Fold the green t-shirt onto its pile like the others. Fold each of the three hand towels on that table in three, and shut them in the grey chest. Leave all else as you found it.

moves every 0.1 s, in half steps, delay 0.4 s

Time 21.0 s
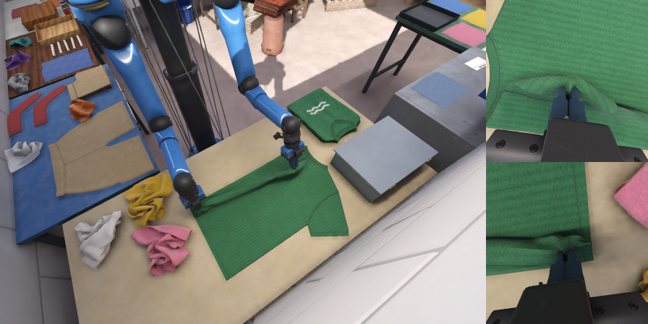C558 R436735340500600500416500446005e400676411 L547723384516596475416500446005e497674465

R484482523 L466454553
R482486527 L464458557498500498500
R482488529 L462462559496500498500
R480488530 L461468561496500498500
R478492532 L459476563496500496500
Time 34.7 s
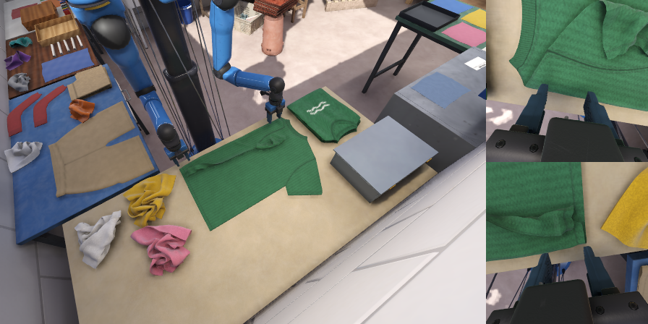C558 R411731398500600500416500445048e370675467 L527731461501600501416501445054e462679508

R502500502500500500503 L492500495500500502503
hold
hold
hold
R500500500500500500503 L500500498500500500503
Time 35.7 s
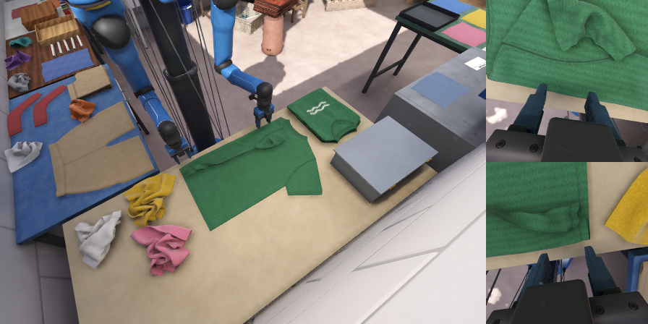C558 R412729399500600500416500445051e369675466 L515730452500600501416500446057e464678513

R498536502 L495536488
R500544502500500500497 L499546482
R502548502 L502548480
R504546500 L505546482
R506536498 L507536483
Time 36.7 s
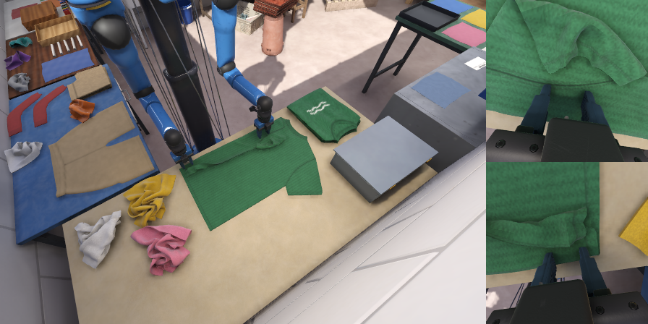C558 R413745399500600500416500445036e369675465 L515746446499600501416500446046e468680509

R514500475 L525500458
R516500475 L525500458
R514500477 L525500458
R514498477 L525500458
R514500477 L525500458
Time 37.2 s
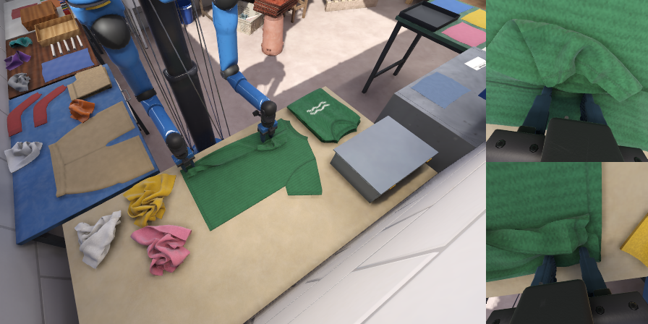C558 R416746394500600500416500445036e372677460 L521746437500600500416500446043e474681502

R514500475 L527500458
R514500475 L527500458
R514500475 L527500458
R514500475 L525500458
R514500477 L525498458
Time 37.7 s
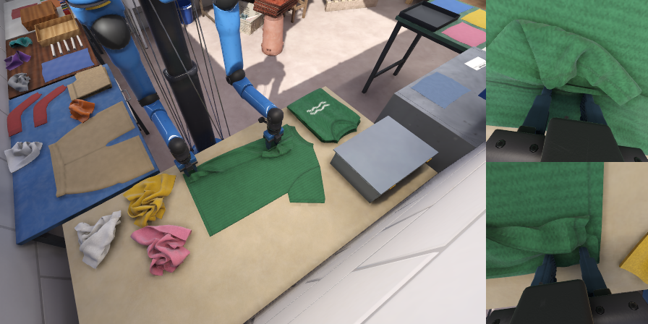C558 R420746388500600500416500445036e376679454 L528746426499600500416500446043e482681491

R514500477 L527498458
R512500477 L525500460
R510500479 L520500468
R509498485 L514498477
R507488489 L511490485
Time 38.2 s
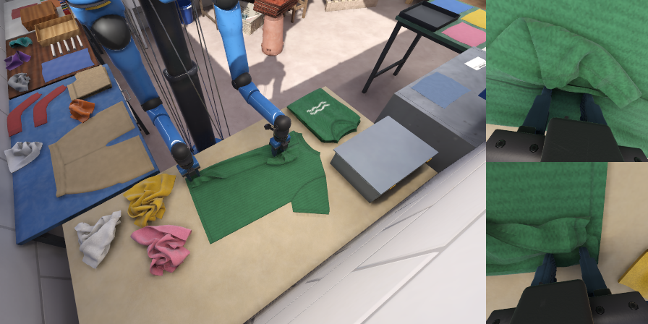C558 R424746381500600500416500445036e381680448 L535746414499600500416500446043e490679479

R505476490500500500504 L509478487
R505464486 L511464489
R509454481500500500507 L515452485
R510450479 L517448483
R510452479 L517452485
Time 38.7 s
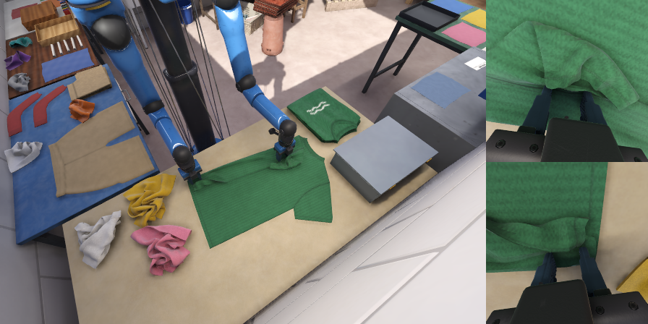C558 R427743377500600500416500445036e383681444 L539744408500600500416500446043e494677473

R509460483 L513462487
R505470490 L509472489
R502484496 L504484496
hold
R500500500
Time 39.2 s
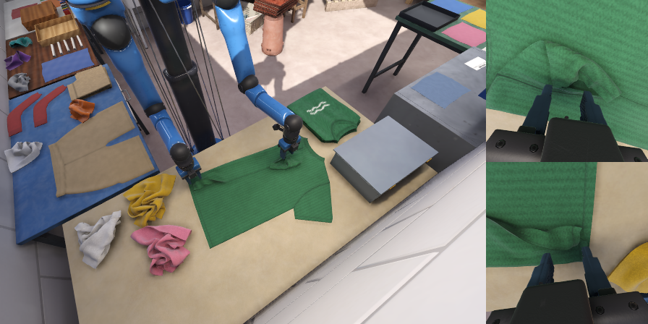C558 R429731372500600500416500445043e386681439 L543731404500600500416500446043e497675469

hold
R500504500500502500500 L500504500
R504524502500508500500 L506524498500506500500
R506544504500514500497 L512544497500514500500
R506554504500516500500 L514552497500516500500
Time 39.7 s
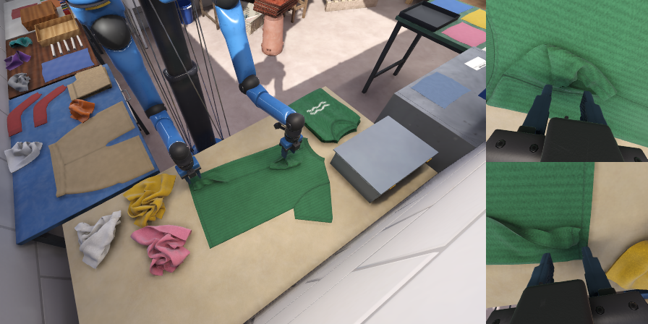C558 R429729371500600500416500445043e387681438 L543729403500600500416500446043e497675468

R508552501500516500500 L512550497500516500500
R506534502 L508532497
R502516500 L502514498
R498510500 L500510500500500498500
R498512500 L498514502
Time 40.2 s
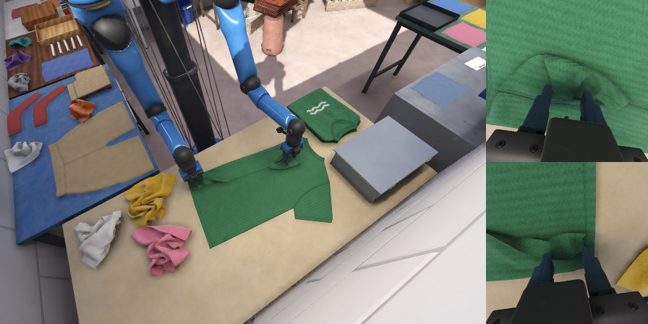C558 R431740372500600501410500456040e387681438 L546740403499600501410500456043e499674466

R500514502 L498514500
R500514502 L500514500
R500510500 L502510500
R500508500 L500508500
hold
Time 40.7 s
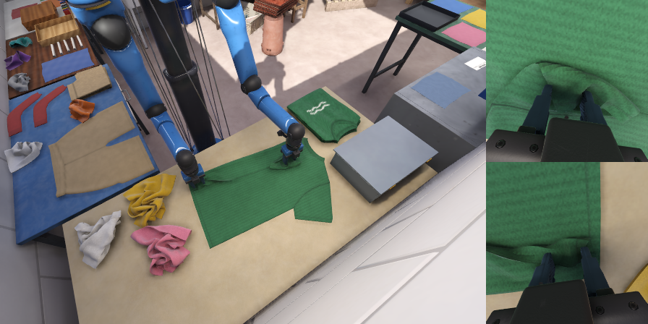C558 R431744372500600501410500456040e387681438 L546745402500600501410500457043e500673466

R500502500
hold
hold
R496502504 L495504510
R493502511 L490504521500498500500
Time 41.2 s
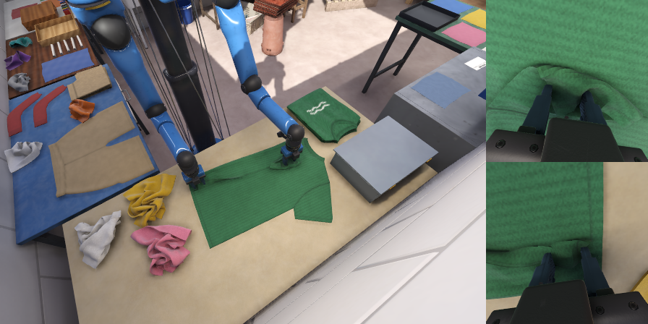C558 R431746372500600500410500456040e387681438 L546746402500600500410500457043e500673466

R487502519500498500500 L484502531
R486500523500496500500 L481502540502496500500
R484500525500494500500 L479504544502496500500
R484502525 L477504544500496500500
R484502525500496500500 L477504544500496500500
R484500525500496500500 L477504544502496500500
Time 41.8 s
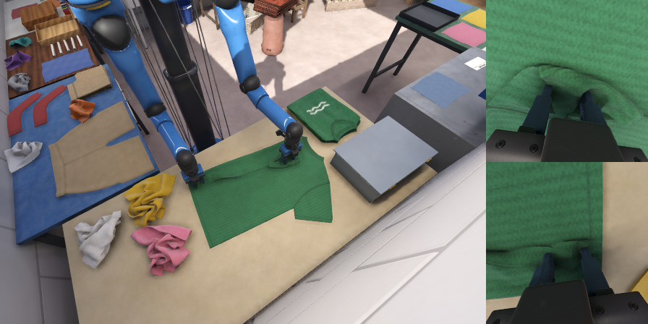C558 R430746374500600500410500456040e386681440 L545746406500600500410500456043e498675469

R482502525502496502500 L477502542502494502500
R484502523502496502500 L477502544
R484500523500496500500 L477504544502496500500
R484500525500496500500 L477502542502496500500
R482502525500496500500 L477502542500496500500
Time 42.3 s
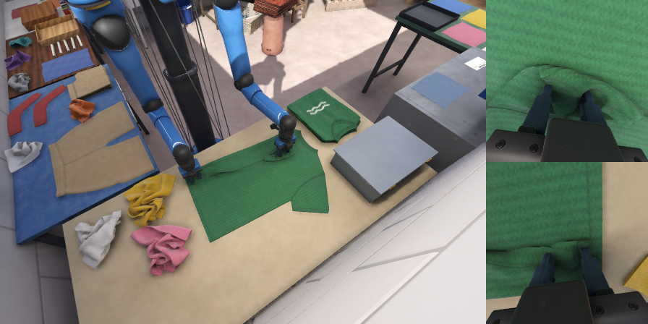C558 R425746380500600500412500452040e381681447 L539746417500600500412500453043e490679480

R484502525500494500500 L477502542500496500500
R484500525 L477502542502496500500
R484502523500496500500 L479502542502496500500
R487502519500496500500 L483502535500496500500
R491500515 L486502525
